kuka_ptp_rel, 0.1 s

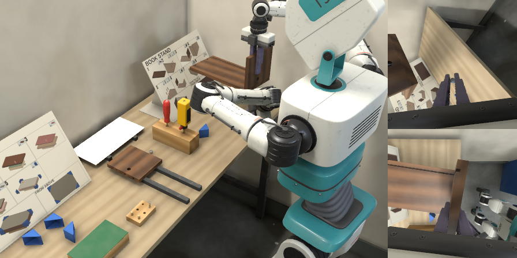R joints 116 41 -106 85 111 -94 130, 503 -241 1080, -3 2 -100, -100 -3 3, 16. L joints 92 -2 -108 106 40 -71 3, 449 -148 932, 61 -32 -72, -61 38 -69, 13. Torso joints 386. Base. Camera -427 1071 1947, 56 -58 -59, -72 -70 0

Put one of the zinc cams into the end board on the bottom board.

R: PTP_REL {A1 -0.48, A2 -3.10, A3 -1.22, A4 -3.60, A5 0.75, A6 1.11, A7 5.60}
R: GRIP(0.0)
L: PTP_REL {A1 2.75, A2 -1.26, A3 -1.79, A4 -0.31, A5 0.14, A6 1.12, A7 -6.43}
L: GRIP(0.0)
